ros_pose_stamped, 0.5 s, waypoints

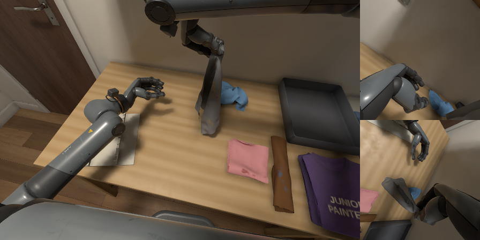R 517 -27 332, 8 -81 -58, 58 51 -64, 0, tips 16 39 124, 24 51 125, 6 50 126, -13 48 121. L 547 144 146, 30 -92 -25, -95 -31 0, 28, tips 17 -24 124, 26 -69 125, 6 -69 125, -15 -69 121. Base. Head 8 55. Camera 122 10 580, 57 8 -82, 14 -99 0
right_pose: {position: {x: 0.5170, y: -0.0273, z: 0.3320}, orientation: {x: 0.256, y: 0.850, z: -0.426, w: 0.173}}
right_gripper: {position: 0.0000}
right_thumb: {thumb_x: 0.0162, thumb_y: 0.0393, thumb_z: 0.1242}
right_index: {index_x: 0.0238, index_y: 0.0511, index_z: 0.1251}
right_middle: {middle_x: 0.0056, middle_y: 0.0504, middle_z: 0.1258}
right_ring: {ring_x: -0.0126, ring_y: 0.0475, ring_z: 0.1213}
left_pose: {position: {x: 0.5474, y: 0.1436, z: 0.1461}, orientation: {x: 0.642, y: -0.463, z: 0.494, w: 0.360}}
left_gripper: {position: 0.0281}
left_thumb: {thumb_x: 0.0170, thumb_y: -0.0243, thumb_z: 0.1238}
left_index: {index_x: 0.0255, index_y: -0.0690, index_z: 0.1249}
left_middle: {middle_x: 0.0056, middle_y: -0.0689, middle_z: 0.1247}
left_ring: {ring_x: -0.0146, ring_y: -0.0689, ring_z: 0.1206}
base: {forward: 0.0000, left: 0.0000, turn_left: 0.000}
head: {pan: 0.139, tilt: 0.961}

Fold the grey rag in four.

right_pose: {position: {x: 0.5167, y: -0.0238, z: 0.3265}, orientation: {x: 0.338, y: 0.821, z: -0.440, w: 0.131}}
right_thumb: {thumb_x: 0.0188, thumb_y: 0.0550, thumb_z: 0.1188}
right_index: {index_x: 0.0228, index_y: 0.0422, index_z: 0.1217}
right_middle: {middle_x: 0.0056, middle_y: 0.0434, middle_z: 0.1222}
right_ring: {ring_x: -0.0130, ring_y: 0.0474, ring_z: 0.1213}
left_pose: {position: {x: 0.5390, y: 0.1392, z: 0.1428}, orientation: {x: 0.655, y: -0.446, z: 0.503, w: 0.345}}
left_gripper: {position: 0.0287}
left_thumb: {thumb_x: 0.0169, thumb_y: -0.0245, thumb_z: 0.1236}
left_index: {index_x: 0.0256, index_y: -0.0693, index_z: 0.1249}
left_ring: {ring_x: -0.0150, ring_y: -0.0690, ring_z: 0.1205}
base: {forward: -0.0002, left: 0.0000, turn_left: -0.001}
